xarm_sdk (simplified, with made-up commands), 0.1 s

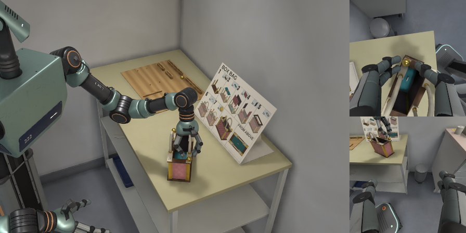R 411 -152 216, 50 71 -50, 82 -58 0, 126, tips 0 -75 146, 12 74 147, -12 74 147. L 558 300 165, 17 -22 -96, -80 -60 0, 28, tips 0 23 145, 12 -22 147, -12 -23 147. Base. Camera 935 -774 1251, -30 73 -62, 92 39 1
right.set_servo_cartesian([411.5, -152.2, 216.2, -179.5, -60.0, 54.2])
right.set_gripper_position(850)
right.move_thumb(0.0, -74.9, 145.6)
right.move_index(11.5, 73.7, 146.7)
right.move_middle(-11.5, 73.7, 146.7)
left.set_servo_cartesian([558.2, 299.8, 164.7, 179.9, -16.2, -52.9])
left.set_gripper_position(191)
left.move_thumb(0.0, 23.1, 145.1)
left.move_index(11.5, -22.0, 146.5)
left.move_middle(-11.5, -22.7, 146.8)
base.move(0.0, 0.0, 0.0)

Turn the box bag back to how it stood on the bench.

right.set_servo_cartesian([411.6, -152.3, 216.1, -179.6, -59.9, 54.3])
right.move_index(11.5, 73.6, 146.8)
right.move_middle(-11.5, 73.6, 146.8)
left.set_servo_cartesian([558.0, 300.2, 163.6, 180.0, -16.2, -52.9])
left.set_gripper_position(190)
left.move_thumb(0.0, 23.1, 145.2)
left.move_index(11.5, -22.5, 146.5)
left.move_middle(-11.5, -22.5, 147.4)
base.move(0.0, 0.1, 0.0)
